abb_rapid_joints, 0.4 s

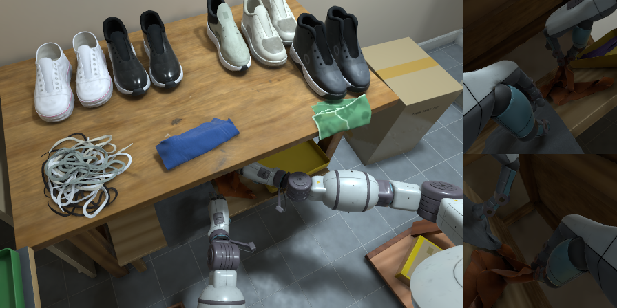R joints 88 35 -69 98 -31 -25 60, 898 30 453, 74 18 -64, 40 65 65, 0, tips 18 45 154, 31 59 154, 5 62 154. L joints 47 27 -18 114 6 -37 22, 797 163 409, 52 -13 -84, -82 20 -54, 26, tips 21 -35 153, 30 -81 154, 6 -81 155. Torso joints 89. Base. Camera 342 345 1495, 50 -25 -83, -43 -90 1
T_ROB_R: MoveAbsJ [88.0,34.7,-69.3,98.1,-31.1,-24.8,60.3], vmax, fine, tool0;
T_ROB_R: g_MoveTo 0.0;
T_ROB_R: Set_thumb [18.1,45.3,153.6];
T_ROB_R: Set_index [30.5,58.8,153.5];
T_ROB_R: Set_middle [5.4,62.3,154.3];
T_ROB_L: MoveAbsJ [47.3,27.4,-18.4,114.3,6.2,-37.3,21.6], vmax, fine, tool0;
T_ROB_L: g_MoveTo 26.1;
T_ROB_L: Set_thumb [21.4,-34.5,153.0];
T_ROB_L: Set_index [29.6,-81.2,154.4];
T_ROB_L: Set_middle [5.7,-81.0,155.0];
Set_torso [89.4];
Set_base [0.0,0.0,0.0];

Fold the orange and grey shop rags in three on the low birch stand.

T_ROB_R: MoveAbsJ [87.4,35.0,-68.3,98.0,-31.0,-23.8,61.2], vmax, fine, tool0;
T_ROB_R: g_MoveTo 0.4;
T_ROB_R: Set_thumb [22.7,65.3,146.9];
T_ROB_R: Set_index [29.2,49.3,149.4];
T_ROB_R: Set_middle [6.0,57.9,152.1];
T_ROB_L: MoveAbsJ [47.0,26.5,-18.7,112.8,5.4,-35.9,21.4], vmax, fine, tool0;
T_ROB_L: g_MoveTo 26.2;
T_ROB_L: Set_thumb [21.6,-34.9,153.0];
T_ROB_L: Set_index [29.6,-81.3,154.4];
T_ROB_L: Set_middle [5.7,-80.9,155.0];
